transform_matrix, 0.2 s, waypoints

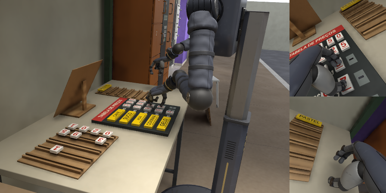R 457 -298 979, 12 21 -97, 99 -9 10, 43, tips 15 18 125, 24 75 126, 6 76 125, -10 40 66, -22 39 59. L 303 26 895, 11 -21 -97, -98 -16 -8, 41, tips 14 -19 123, 24 -75 126, 6 -76 125, -10 -40 65, -22 -39 59. Base. Camera -164 1169 1344, 40 -86 -32, -89 -44 6
right matrix: 0.070 0.991 0.117 0.457 0.973 -0.094 0.211 -0.298 0.220 0.099 -0.970 0.979; gripper: 0.043; thumb: 0.015 0.018 0.125; index: 0.024 0.075 0.126; middle: 0.006 0.076 0.125; ring: -0.010 0.040 0.066; little: -0.022 0.039 0.059
left matrix: 0.141 -0.983 0.114 0.303 -0.964 -0.163 -0.212 0.026 0.227 -0.080 -0.971 0.895; gripper: 0.041; thumb: 0.014 -0.019 0.123; index: 0.024 -0.075 0.126; middle: 0.006 -0.076 0.125; ring: -0.010 -0.040 0.065; little: -0.022 -0.039 0.059
base: 0.000 0.000 0.000

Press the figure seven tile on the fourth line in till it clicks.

right matrix: 0.071 0.991 0.115 0.460 0.973 -0.094 0.212 -0.298 0.221 0.097 -0.971 0.979; little: -0.021 0.039 0.060
left matrix: 0.144 -0.981 0.132 0.305 -0.965 -0.169 -0.199 0.027 0.217 -0.099 -0.971 0.893; gripper: 0.043; thumb: 0.016 -0.017 0.125; middle: 0.006 -0.076 0.126; ring: -0.010 -0.041 0.065; little: -0.021 -0.039 0.059
